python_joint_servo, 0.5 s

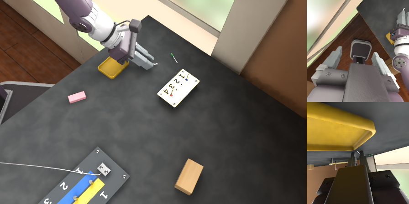R joints -19 48 53 58 -146 29 -16, 598 -61 818, 73 -2 -68, 2 100 0, 14. L joints -9 25 19 97 0 39 9, 456 128 991, 0 0 -100, 0 -100 0, 94. Torso joints 746. Camera 588 -531 1405, 5 49 -87, 100 4 8
right.servo_j([-0.340, 0.833, 0.925, 1.020, -2.556, 0.498, -0.275])
right.gripper.move(0.014)
left.servo_j([-0.153, 0.437, 0.324, 1.701, -0.001, 0.680, 0.154])
left.gripper.move(0.094)
torso.move(0.746)

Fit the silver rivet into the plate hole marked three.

right.servo_j([-0.341, 0.837, 0.924, 1.017, -2.555, 0.498, -0.276])
right.gripper.move(0.009)
left.servo_j([-0.153, 0.439, 0.323, 1.699, -0.001, 0.682, 0.154])
